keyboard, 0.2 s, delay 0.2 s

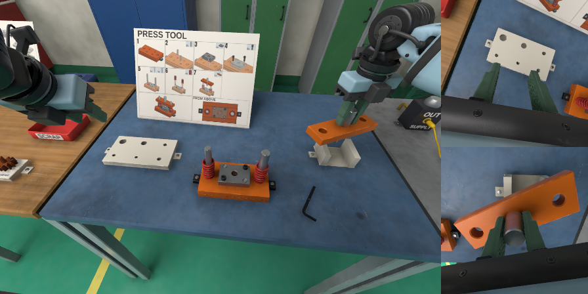R 323 309 400, 1 100 0, 99 -1 15, 24. L -276 249 332, -1 84 55, 100 -1 3, 42. Base. Head 7 46. Camera 456, 0 72 70, 100 0 0

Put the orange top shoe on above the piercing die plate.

R> a32 r11 s6 q17 x24
